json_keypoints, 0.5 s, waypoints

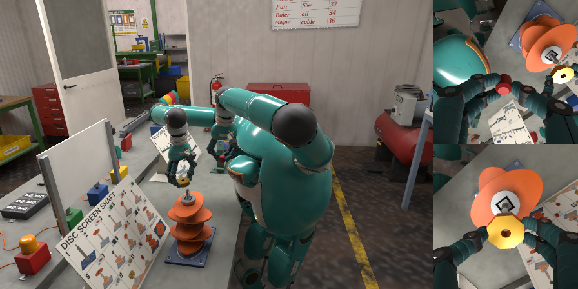R 363 -61 1067, 0 2 -100, 96 29 0, 40, tips 0 -29 145, 12 28 147, -12 28 146. L 238 10 1157, -5 -29 -96, 98 -19 0, 11, tips 0 14 145, 12 -15 146, -12 -13 146. Base. Camera 678 806 1580, -43 -82 -38, -88 48 -4
{"right": {"points": [363.6, -63.9, 1187.4, 334.4, -70.1, 1067.3, 392.0, -52.3, 1067.5], "thumb": [0.0, -29.1, 145.0], "index": [11.5, 28.3, 146.6], "middle": [-11.5, 28.3, 146.3]}, "left": {"points": [244.1, 44.0, 1272.0, 252.8, 6.7, 1157.2, 222.8, 12.5, 1157.2], "thumb": [0.0, 13.8, 145.0], "index": [11.5, -14.8, 145.7], "middle": [-11.5, -12.9, 146.4]}, "base": [0.0, 0.0, 0.000]}

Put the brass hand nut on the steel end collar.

{"right": {"points": [358.0, -44.0, 1177.8, 335.8, -48.0, 1057.7, 379.7, -34.6, 1058.0], "thumb": [0.0, -12.5, 140.1], "index": [11.5, 14.4, 142.7], "middle": [-11.5, 16.2, 143.1]}, "left": {"points": [243.4, 44.0, 1272.0, 247.5, 7.6, 1157.3, 227.9, 11.2, 1157.2], "thumb": [0.0, 0.1, 139.6], "index": [11.5, -2.0, 140.1], "middle": [-11.5, -2.9, 142.4]}, "base": [0.9, 0.2, 0.000]}
